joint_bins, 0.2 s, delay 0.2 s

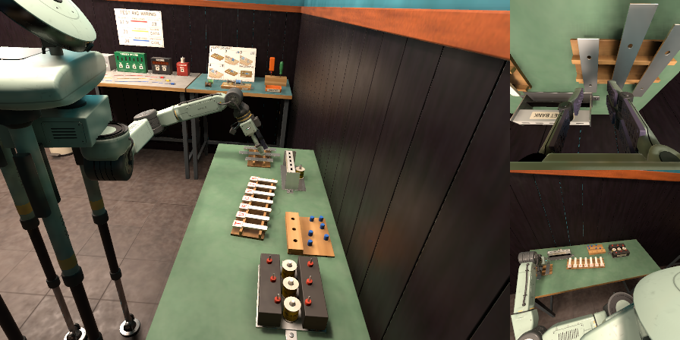R joints -86 87 71 99 -89 -79 -1, 744 298 71, 49 -10 -87, 19 98 0, 39. Torso joints 616. Base. Camera 511 -833 607, 16 86 -49, 99 -15 6

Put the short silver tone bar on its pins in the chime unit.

126 124 131 133 131 130 128 84 128 128 128 128
